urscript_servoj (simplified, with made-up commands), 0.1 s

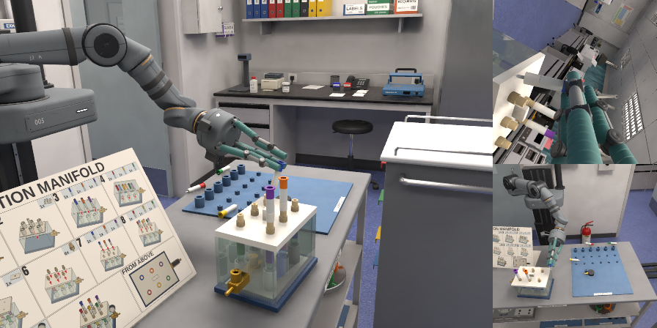R joints 75 -126 80 65 -124 71 -34, 666 144 218, 94 -18 -28, 28 90 35, 17. Torso joints 937. Base. Camera 967 -698 509, -39 87 -31, 92 40 -3
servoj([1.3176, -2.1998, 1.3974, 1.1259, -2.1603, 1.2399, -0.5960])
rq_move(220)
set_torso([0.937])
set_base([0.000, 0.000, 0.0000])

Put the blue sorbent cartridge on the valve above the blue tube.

servoj([1.2618, -2.1135, 1.4712, 1.0452, -2.2450, 1.3862, -0.5648])
rq_move(255)
set_torso([0.938])
set_base([0.000, 0.000, -0.0001])
